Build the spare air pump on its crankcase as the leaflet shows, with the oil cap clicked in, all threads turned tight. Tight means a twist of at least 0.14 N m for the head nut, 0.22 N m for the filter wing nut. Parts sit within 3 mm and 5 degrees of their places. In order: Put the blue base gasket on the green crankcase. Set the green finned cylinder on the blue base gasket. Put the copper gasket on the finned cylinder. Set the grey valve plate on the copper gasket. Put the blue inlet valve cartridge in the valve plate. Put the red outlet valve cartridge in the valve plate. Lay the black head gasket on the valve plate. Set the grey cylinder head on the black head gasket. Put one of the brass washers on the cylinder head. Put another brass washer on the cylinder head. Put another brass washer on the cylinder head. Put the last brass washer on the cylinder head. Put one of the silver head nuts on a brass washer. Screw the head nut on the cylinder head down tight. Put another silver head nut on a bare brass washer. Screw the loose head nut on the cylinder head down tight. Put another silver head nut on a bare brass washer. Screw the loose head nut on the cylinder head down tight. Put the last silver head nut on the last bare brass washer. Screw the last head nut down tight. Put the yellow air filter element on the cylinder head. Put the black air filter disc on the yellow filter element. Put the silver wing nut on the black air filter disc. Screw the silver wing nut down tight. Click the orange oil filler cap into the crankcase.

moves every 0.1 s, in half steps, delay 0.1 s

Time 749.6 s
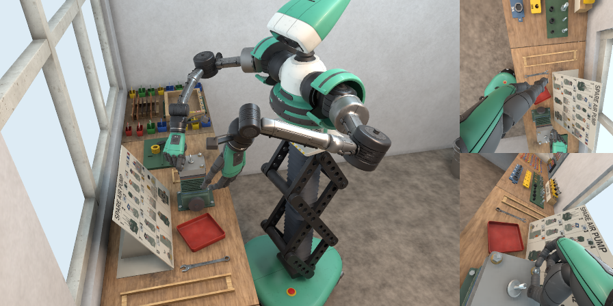C534 R446717546500600500491500400007t516531607i518560608m507545563r490541556l478542551e469655650 L480652461437541565476409534010t569412587i529391620m505384627r482390621l459407604e583639455

R500500497500412500500t501500499m500499506r500499505l500499503
R500498497500400500500i500501500m500500506l501498505e489512425
R502500496500388500500t501501500m499500506r500500503l501498504
R502498496499384498500m499499505r500500502l500500503
R503502498499382498500r500500502l500500502
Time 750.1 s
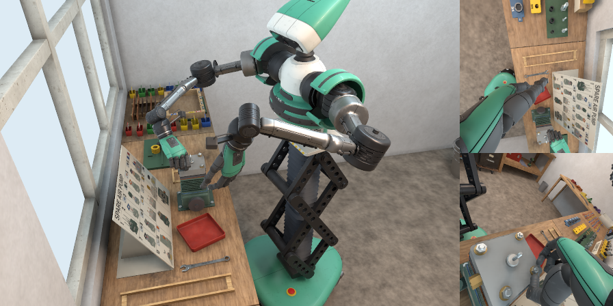C534 R446717545500600500580500439010t517530606i518564608m506544572r490540562l479539557e467659626 L480652462437541565476409534010t569412587i529391620m505384627r482390621l459407604e583640455

R504502499500382500500m500500502r500500502l500500502e520486364
R504500499501398502500r500500502
R503496500501440502500r500500502
hold
hold
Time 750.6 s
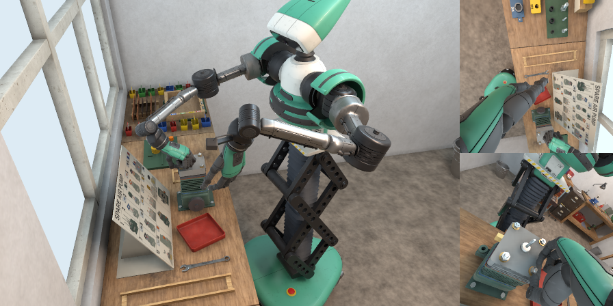C534 R447717544501600499600499504009t517530607i518564608m506544574r490540565l478539559e471657604 L480652461437541565476409534010t569412587i529391620m505384627r482390621l459407604e583639455

hold
hold
Rt500501500i500498500
R500500500501502502500t500505500i500495500
R500498500501506502500i500494500
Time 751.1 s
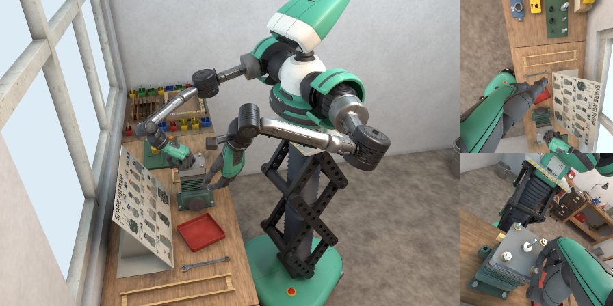C534 R447717545500600500600500504007t517531607i518563608m506544574r490540565l478539559e471657604 L480652461437541565476409534010t569412587i529391620m505384627r482390621l459407604e583639455

R498498501500512500500i501494500
R498500501500528500500t500498500i501494500
R500500500500548500500i500499499
R498500501500570500500t501502498i501496497m500500499e482506583
R497500502500590500500t501508496i501493495m500500497r500500497l501500498
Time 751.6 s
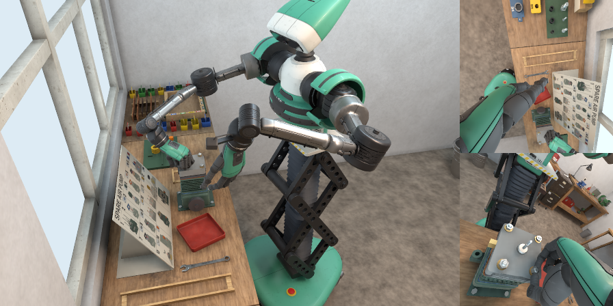C534 R447717545500600501597500477005t517531607i518558608m506544574r490540565l478539559e469658610 L480652461437541565476409534010t569412587i529391620m505384627r482390621l459407604e583639455

R498498504500600500500t501511495i502490494
R498498504497600500500t501509496m500500497r500500497l501500497e497498612
R498498504497600500500t501510495i502488494m500500497r500500497
R501498504498600501500m500500497l500500498
R501498504498594501500m500500497r500500497l500500498e508474570
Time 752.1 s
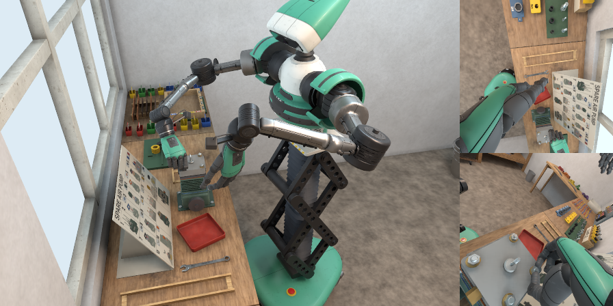C534 R446717545500600501543501409002t518534606i518557608m506544569r490540561l479540556e467658637 L480652462437541565476409534010t569412587i529391620m505384627r482390621l459407604e583639455

R502498503497586500500m500500497r500500497l500500498
R502500503499580498500
R505500504500578500500m500500497r500501498l500501498e506502523
R505498504500574500500e509536513
R504498502498558501500e510544508
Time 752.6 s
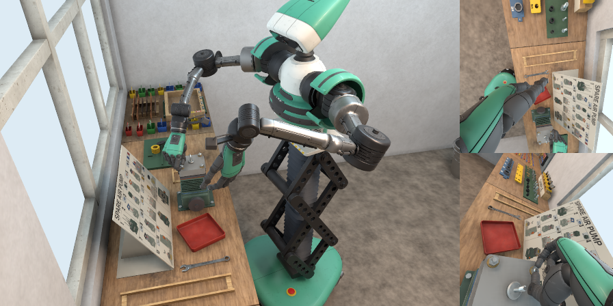C534 R446717546501600500462500407002t517534606i518558609m506544565r490540558l479540553e470656651 L480653461437541565476409534010t569412587i529391620m505384627r482390621l459407604e583640455

R504498502498538501500i503488492m500501498r500501499l500501498
R503498500500518500500
R503498500500506500500
Rt502509496r499501499
hold
